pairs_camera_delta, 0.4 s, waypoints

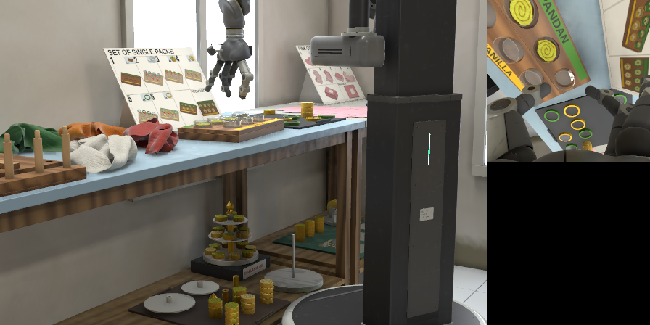R -28 -223 2232, 1 99 17, -54 -14 83, 62, tips 0 -44 169, 30 124 157, 0 40 170, -30 121 160. Base. Camera 277, -1 -99 -17

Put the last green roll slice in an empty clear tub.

position x=+25 y=-13 z=+75 rotation rx=+0.4 ry=+30.5 rz=+4.9 grip=-1 thumb thumb_x=+0 thumb_y=+1 thumb_z=-1 index index_x=+0 index_y=+0 index_z=+0 middle middle_x=+0 middle_y=+0 middle_z=+0 ring ring_x=+0 ring_y=+4 ring_z=-3 | base forward=+0 left=+0 turn_left=+0.0
